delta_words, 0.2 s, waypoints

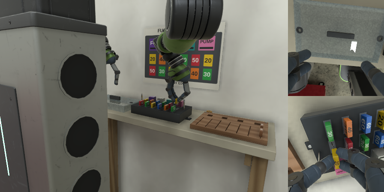R 144 181 781, 3 96 29, -79 -15 59, 2, tips 0 -9 144, 12 9 147, -12 11 147. L -177 132 944, 1 100 4, 84 1 -55, 80, tips 0 49 145, 12 -48 147, -12 -48 147. Base. Camera 1118, 0 22 98, 100 -1 0

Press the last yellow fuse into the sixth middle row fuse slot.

R down 10 away 1 tipaway 0 close 2t500527484i500472483m500472484 L near 1 tipaway 0 open 1t500500501i500500500m500500500 B500500500
